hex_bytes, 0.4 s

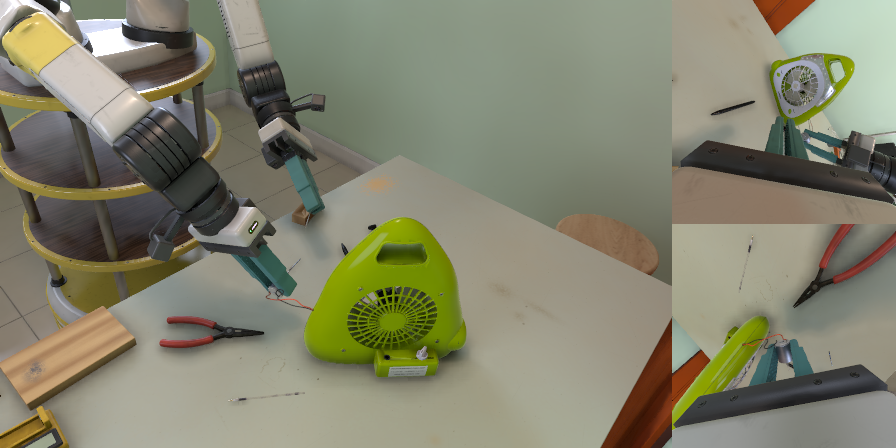R -51 519 532, 53 85 6, -72 41 56, 23. L -7 477 681, 41 45 -80, -44 -67 -60, 6. Camera 603, 4 60 80, 100 -6 0

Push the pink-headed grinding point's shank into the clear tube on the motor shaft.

7FD7FE803800800800FFF81E97E9EC53A8535F3FFF
